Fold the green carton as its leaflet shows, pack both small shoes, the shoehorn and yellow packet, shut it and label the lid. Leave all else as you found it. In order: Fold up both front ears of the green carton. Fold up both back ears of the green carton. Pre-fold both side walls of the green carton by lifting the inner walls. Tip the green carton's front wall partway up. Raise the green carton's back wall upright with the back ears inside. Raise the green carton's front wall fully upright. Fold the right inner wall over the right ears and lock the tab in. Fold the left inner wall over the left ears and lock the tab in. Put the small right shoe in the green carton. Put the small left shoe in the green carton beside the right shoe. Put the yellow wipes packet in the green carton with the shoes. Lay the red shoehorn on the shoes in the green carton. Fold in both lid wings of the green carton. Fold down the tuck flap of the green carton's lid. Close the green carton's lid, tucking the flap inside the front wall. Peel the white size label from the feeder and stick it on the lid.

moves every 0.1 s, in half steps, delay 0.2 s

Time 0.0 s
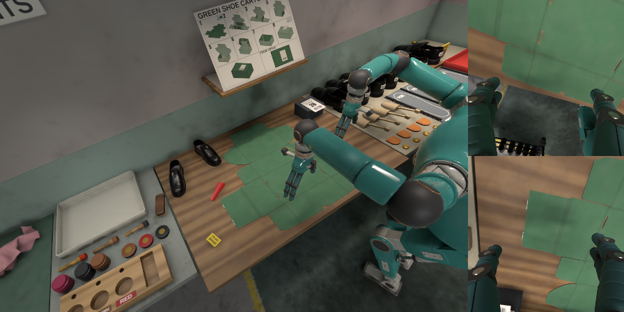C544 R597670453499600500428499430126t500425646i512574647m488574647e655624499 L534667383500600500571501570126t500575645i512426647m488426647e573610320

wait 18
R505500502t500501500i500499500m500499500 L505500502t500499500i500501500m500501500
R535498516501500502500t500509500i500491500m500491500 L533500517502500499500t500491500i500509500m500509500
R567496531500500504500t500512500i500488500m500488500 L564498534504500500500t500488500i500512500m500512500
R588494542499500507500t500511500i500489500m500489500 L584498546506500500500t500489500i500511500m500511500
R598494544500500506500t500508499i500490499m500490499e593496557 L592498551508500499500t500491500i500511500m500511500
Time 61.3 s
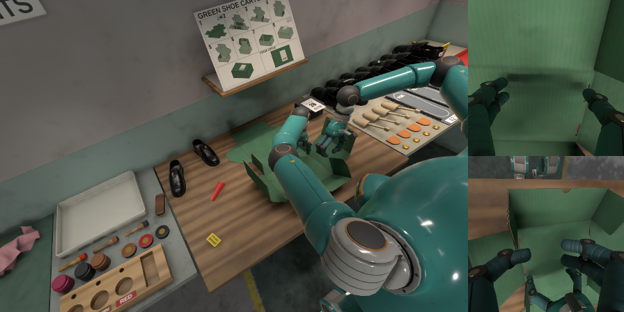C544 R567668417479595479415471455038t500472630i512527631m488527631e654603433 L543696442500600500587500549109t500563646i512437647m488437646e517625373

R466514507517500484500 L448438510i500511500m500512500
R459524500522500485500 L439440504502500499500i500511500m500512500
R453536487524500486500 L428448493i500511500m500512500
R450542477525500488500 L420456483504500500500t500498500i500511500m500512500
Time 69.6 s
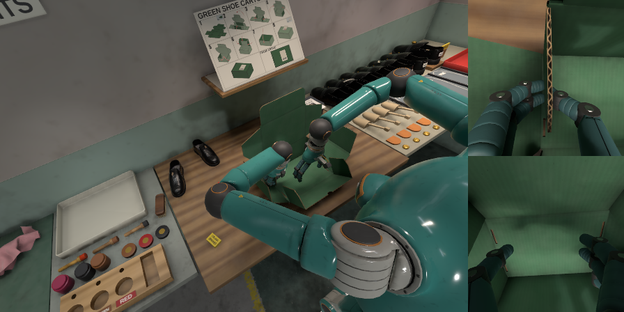C544 R551680412493599510413499451089t500447645i512552646m488554647e625602432 L512695413488595527587497549000t500507645i512492644m488492647e471625342

R583446512509500507500t500505500i500488500m500488500e597460499
R594470509511500506500t500507500i500488500m500488500e605472493
R591488506510500504500t500509500i500489500m500488500
R574494506509500505500t500509500i500495500m500495500 L498512501
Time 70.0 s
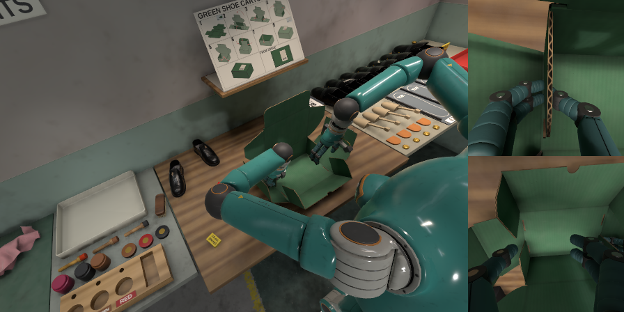C544 R567665415486598517413496450071t500451645i512539646m488541647e646592432 L512697413488596527587497548000t500506645i512491645m488492647e471625342

R543500504t500509500i500496500m500495500
Rt500504500i500499500m500499500
R498502501t500503499i500495499m500495499
Rt500503500i500499500m500498500
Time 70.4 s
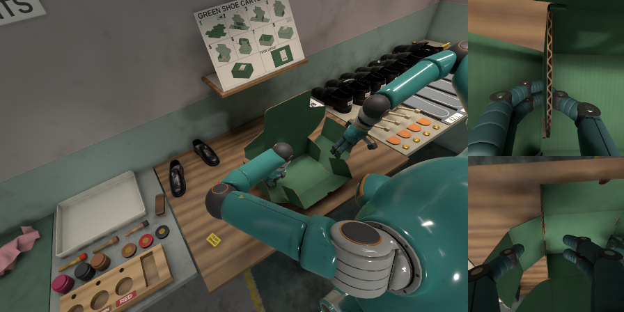C544 R580663416483596522414496450053t500462645i512532647m488533647e658591430 L512697413488595527587497548000t500506645i512491645m488492647e471625342

Rt500505500
hold
Rt500501500i500499500m500499500 Li500507499m500516491
R499512503t500501500i500499500
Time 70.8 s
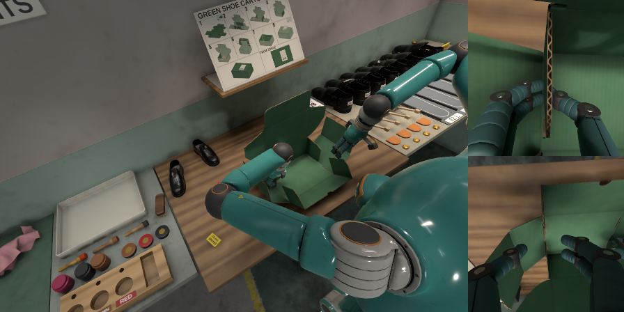C544 R580664416483596522413496450047t500466645i512530646m488530647e658591430 L512697413488596527587497548000t500506645i512491645m488492647e471625342

R501528502500498500500t500505500i500495500m500495500
R501538502t500505500m500495500
R501540502499498498500t500505500i500495500m500495500
R501538502t500505500i500495500m500495500
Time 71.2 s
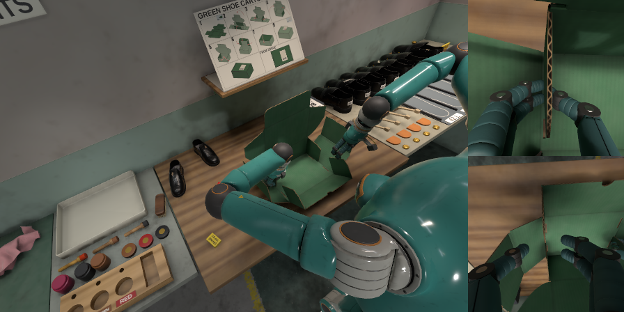C544 R580667416483596522414496449042t500469645i512528646m488528647e657594431 L512697413488596527587497548000t500506645i512491645m488492647e471625342

R501536502t500505500i500495500m500495500
R501530502t500505500i500495500m500495500
R501524502t500505500i500495500m500495500
R498522501t500505500i500495500m500495500
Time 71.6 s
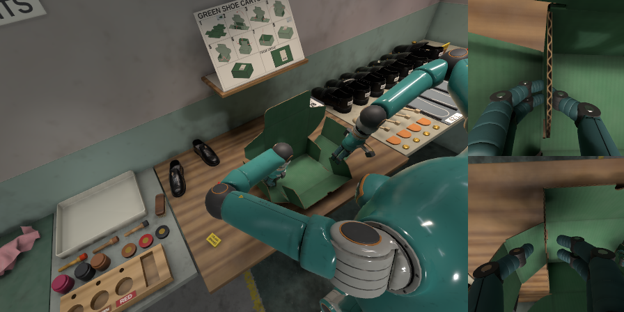C544 R580675416484596522414497449030t500475645i512522646m488522647e656599432 L512697413488596527587497548000t500506645i512491645m488492647e471625342

R498522501t500505500i500495500m500495500
R498520501t500505500i500495500m500495500
R500520500t500505500i500495500m500495500
R500516500t500505500i500495500m500495500
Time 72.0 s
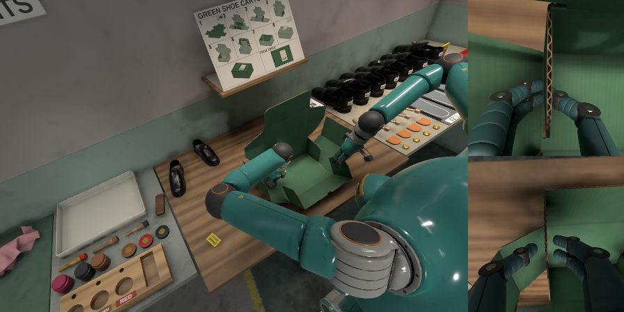C544 R580680416484596522414497449019t500481645i512516646m488517647e655602432 L512697413488596527587497548000t500506645i512491645m488492647e471625342

Rt500505500i500495500m500495500
Rt500505500i500495500m500495500
Rt500505500i500495500m500495500
Rt500505500i500495500m500494500
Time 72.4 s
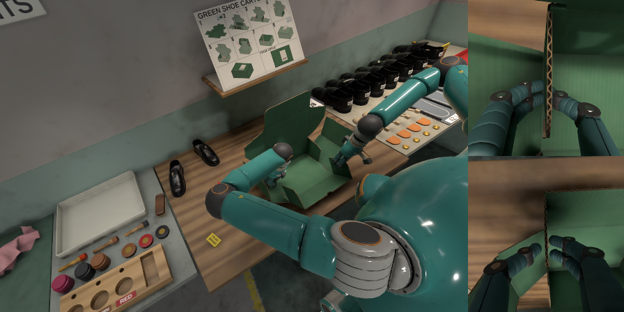C544 R580682416484596522414497449008t500486645i512511647m488511647e655603432 L512697413488596527587497548000t500506645i512491645m488492647e471625342

Rt500505500i500495500m500495500
R499500503t500502499i500498499m500498499
Rt500507496i500494497m500495497
R499500503t500513493i500490495m500491495
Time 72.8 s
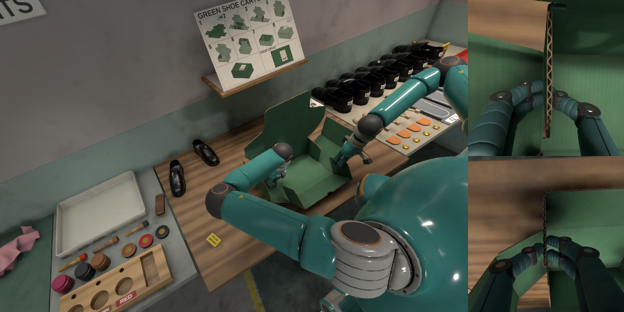C544 R580682416484596522414497449000t500490646i512508647m488507647e655603432 L512697413488595527587497548000t500506645i512491645m488492647e471625342

Rt500514493i500489495m500490495
Rt500514493i500489495m500489495
hold
R498500505499500498500
R489500522488500492500i500489495e487488501
R480502534479500487500e479486502 Lt500487494m500517491
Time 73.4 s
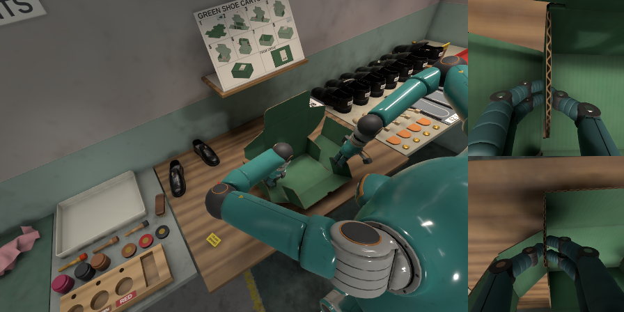C544 R580682417484596522414497449000t500491645i512507646m488506646e655603432 L512697413488596527587497548000t500506645i512491645m488492647e471625342

R475504540475500486500 L496512500497500499500
R475508540474500485500
R477516540474500485500
R479524539474500485500 L497512499497500499500
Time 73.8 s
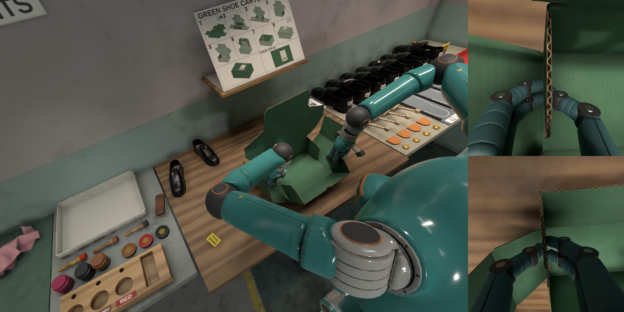C544 R577682423493599507414497449000t500491645i512506646m488506646e650602433 L512697413488595528588497548000t500506645i512491645m488492647e471625342

R481532538475500486500
R483538533477500486500
R486544529479500485500i500491497m500488494
R492544523482500488500
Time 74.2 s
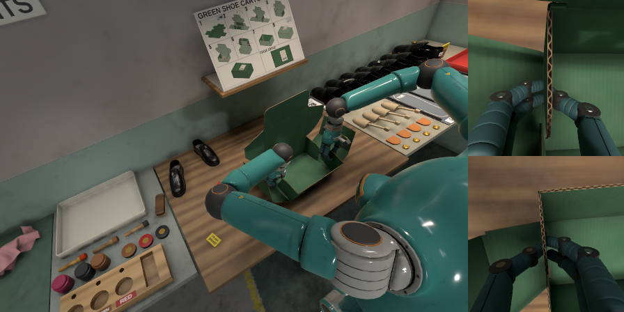C544 R572685430503599488414496450000t500492644i512506645m488507647e641607434 L512697413488595528588497548000t500506645i512491645m488492647e471625341

R497534510
Rt500512495i500491498m500486493
R507518497
hold
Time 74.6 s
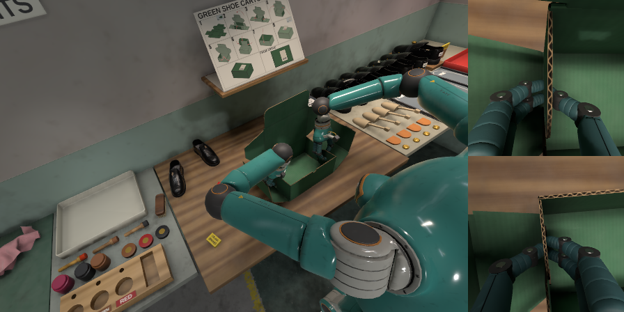C544 R569689434509597477413496450000t500492644i512506644m488508647e634611434 L512697413488595528588497548000t500506645i512491645m488492647e471625341

L500512500500500500500t500483491i500510497m500521488
L501512497507498506500t500478487i500514495m500524485
L503514497513496510500
R507516495499500498500 L503514497517494510500m500524486
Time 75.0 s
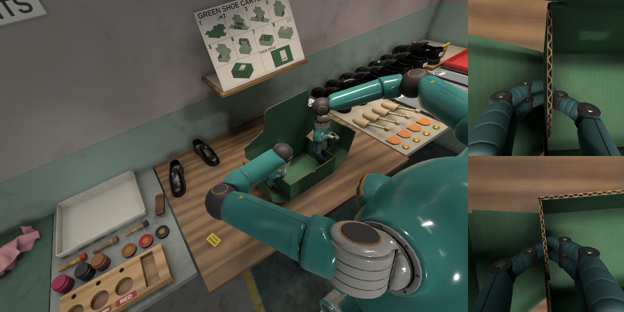C544 R570689434509597477413497450000t500492644i512506645m488508647e635611434 L512697413486594531587497549000t500506645i512491645m488493647e471626341

L504514494517494510500
L504514494516496508500
L505514496514496507500
L505514496
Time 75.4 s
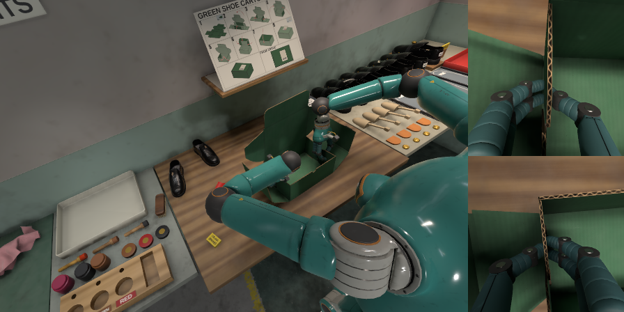C544 R570689434509597477413496450000t500492644i512506645m488508647e635611434 L512697413477588543586497551000t500506644i512492646m488493646e471628340

Rt500511495m500485492
hold
L503514497500500500500
Li500515494
hold
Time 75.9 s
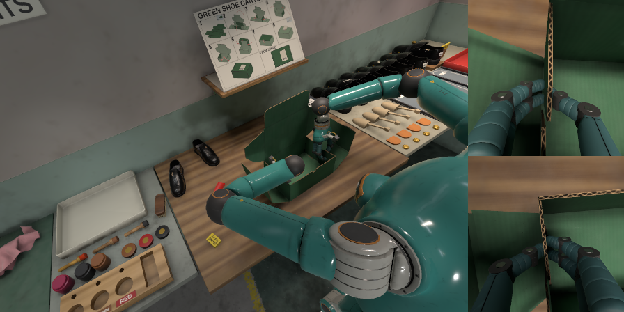C544 R570689434509597477413496450000t500492644i512506645m488507647e635611434 L512697413475586545585497552000t500506644i512492646m488493646e471629340

Rt500507497i500494498m500490495
R507514495t500502500i500499500m500498499
R507512495t500499500i500501500m500501500
R507510495t500498500i500502500m500502500
R506502498t500496500i500503500m500503500
R504490498t500494500i500506500m500507499
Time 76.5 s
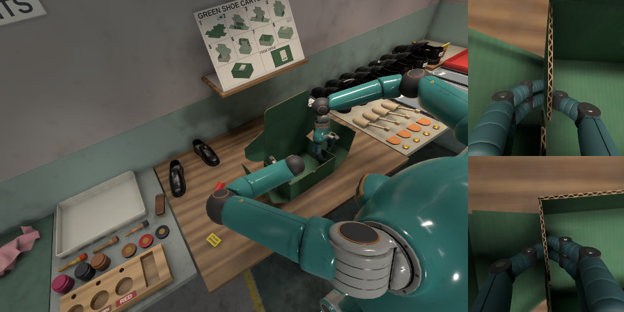C544 R570689434510597477413497450001t500491644i512508645m488509647e635611434 L512697413475586545585497552000t500506644i512492647m488493646e471629340

R502468499503500501500t500489501i500510501m500510500 Lt500478488i500516493
R499438503506498504500t500492501m500508500e515456500
R492418507512496508500m500505500e518444497
R480414510519496514500e516444496
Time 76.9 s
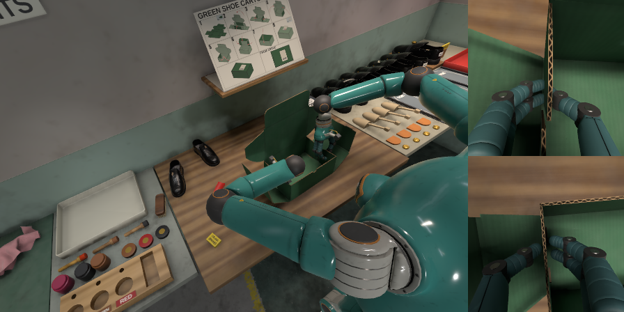C544 R570682434508597479414497450018t500482645i512516646m488517647e637607434 L513697413475585546586497552000t500506645i512492647m488493646e471629340

R463416511523496519500
R445424508522496517500
R429426507521498513500
R424432505518500512500 Li500516492m500523488
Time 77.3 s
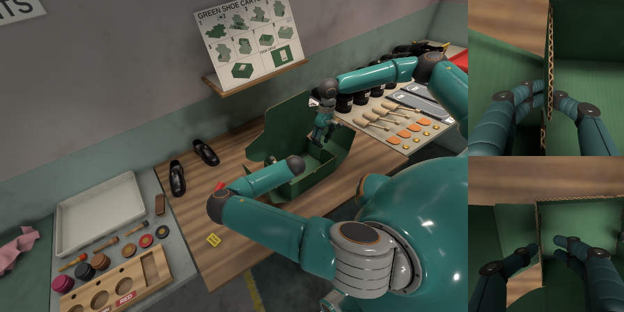C544 R563663436497600495416495446021t500480645i512518646m488519647e638596433 L513697413475585546586497552000t500506645i512492647m488493646e471629340

R422432506518500512500
R423432508518500512500
R427440511516500513500e453470485
R437458526510500509500e455478486
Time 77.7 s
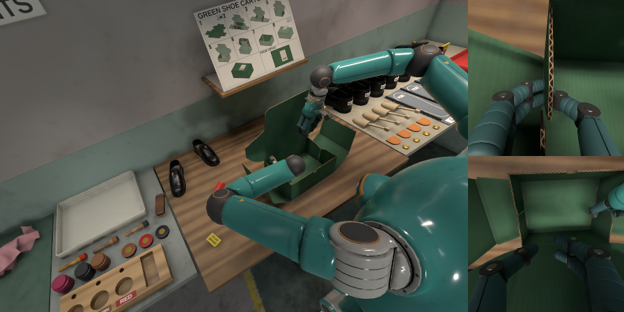C544 R546648438488599508416495445021t500480645i512518646m488519647e628589430 L513697413475585546586497552000t500507645i512492646m488493646e471629340

R450480542506500504500
R458494552
R463498556
R465502558
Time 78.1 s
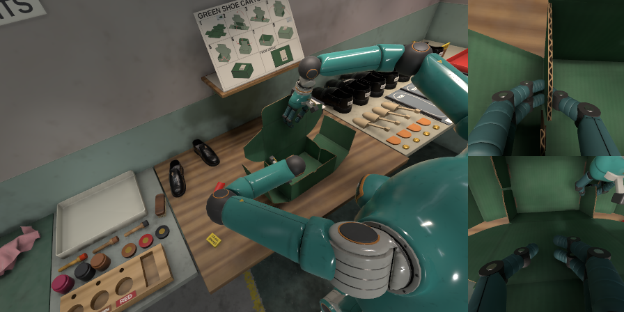C544 R535642445484598513417494445021t500480645i512518646m488519647e618587428 L513697413475586546586497552000t500507645i512492646m488493646e471629340

R469502552
R479502532
R492502512 Lm500522488
R505502491
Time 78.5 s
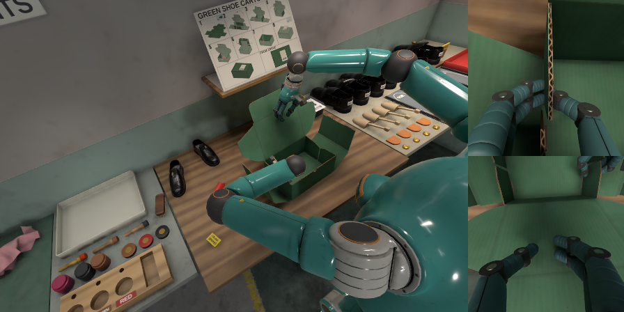C544 R529642455484598513417494445021t500480645i512518646m488519647e609590425 L513697413475585546585497552000t500507645i512492646m488493646e471629340

R518502475
R530504453e548484513
R544510443496500502500e560484514
R559520448489500500500 Li500517491m500521489
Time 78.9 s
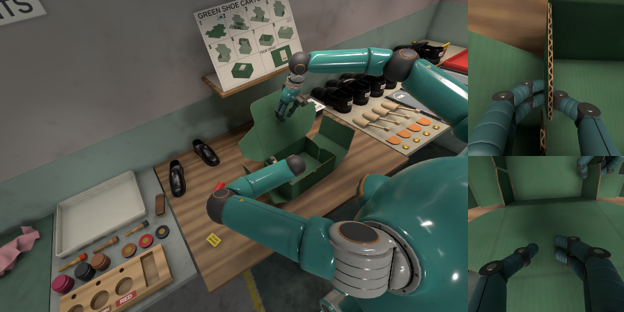C544 R532642449484598514417494445021t500480645i512518646m488519646e615588427 L513697413475585545585497552000t500506645i512492646m488493646e471629340

R572534460480500498500
R580548474471500499500
R586554484468500500500
R589558490465500499500
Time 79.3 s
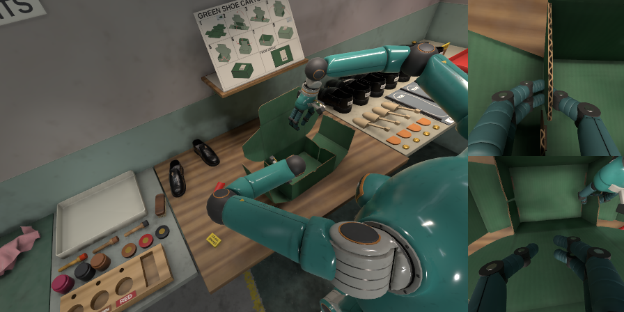C544 R547648440484599502417487446021t500480645i512518646m488519647e631591431 L513697413475586546585497552000t500507645i512492646m488493646e471629340

R584554489467500498500e572534507
R572548490471498499500
R553536493478498498500
R527518498
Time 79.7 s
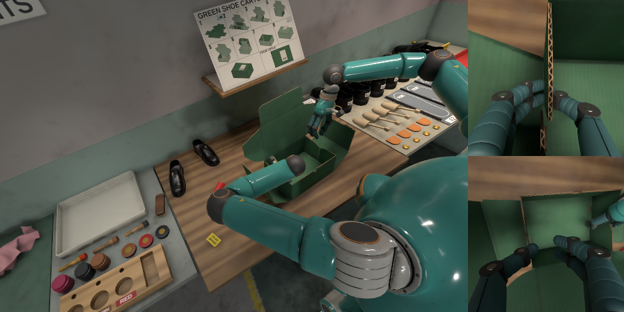C544 R565660437484596479417475450021t500480645i512518646m488519647e647599433 L513697413475586545585497552000t500506645i512492646m488493646e471629340

hold
hold
R519478509489500500500t500498500i500502500m500502500
R541454522481502501500t500489500i500511500m500511500
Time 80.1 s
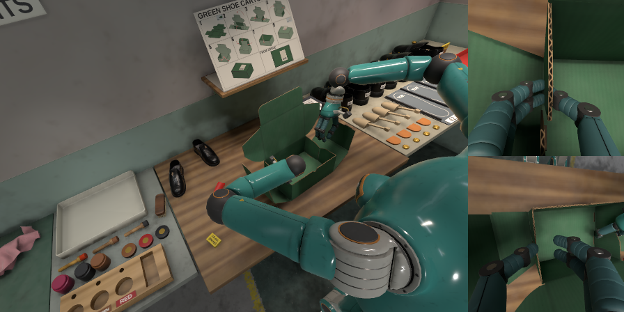C544 R568662436484595474417473451021t500480645i512518646m488519647e650600433 L513697413475586546585497552000t500507645i512492646m488493646e471629340

R557442533476502504500t500484500i500516500m500516500
R566446535474502504500
R573466541474504511500t500492500e546500490
R580490547478504515500e549510488
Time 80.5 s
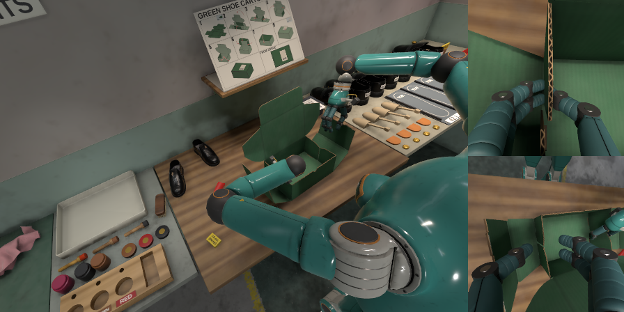C544 R580651442482589459417464457047t500467645i512531647m488532647e657599432 L513697413475586545585497552000t500506645i512492646m488493646e471629340

R584514552481506517500e547522489
R579528550485508517500e543526489 Li500518491m500520490
R568532544489506515500e533526491
R553522534493504514500e521520493
